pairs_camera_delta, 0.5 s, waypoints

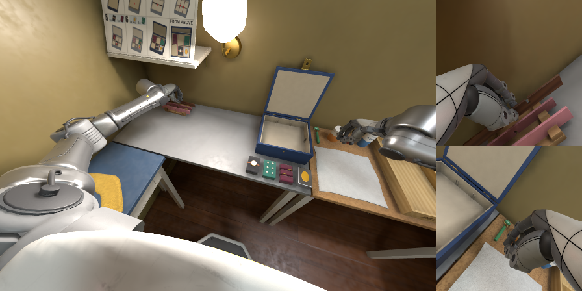R 517 -13 598, 0 62 78, 20 -77 61, 0, tips 21 63 125, 25 79 135, 7 62 135, -12 52 128. L -242 -277 894, 14 36 92, -42 87 -28, 0, tips 17 -44 134, 25 -60 135, 6 -58 135, -11 -47 60. Base. Camera 603, 0 -63 -78

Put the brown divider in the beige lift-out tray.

R: position x=+0 y=+0 z=+0 thumb thumb_x=+0 thumb_y=+0 thumb_z=+0 middle middle_x=+0 middle_y=+0 middle_z=+0 ring ring_x=+0 ring_y=+0 ring_z=+0 | L: position x=+41 y=+106 z=-105 rotation rx=-1.3 ry=-0.3 rz=+0.2 thumb thumb_x=-1 thumb_y=-19 thumb_z=-8 index index_x=-2 index_y=+9 index_z=-4 middle middle_x=-1 middle_y=+8 middle_z=-4 ring ring_x=+0 ring_y=+0 ring_z=+0 | base forward=+0 left=+0 turn_left=+0.0
